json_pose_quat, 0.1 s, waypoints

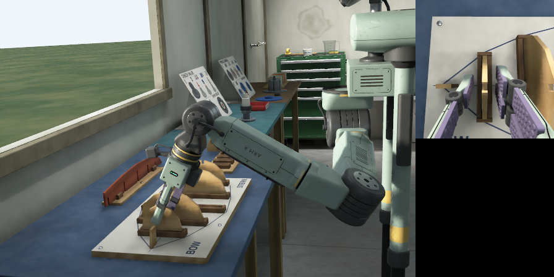R 642 377 68, 45 -1 -89, -1 -100 0, 30. Base. Camera 252 1395 477, 25 -94 -22, -97 -24 -6
{"arm": {"position": [0.642, 0.377, 0.068], "rotation": [0.002, 0.973, -0.007, 0.231], "gripper": 0.030}, "base": [0.000, 0.000, 0.000]}

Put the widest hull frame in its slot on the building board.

{"arm": {"position": [0.628, 0.363, 0.133], "rotation": [0.001, 0.972, -0.007, 0.233], "gripper": 0.029}}
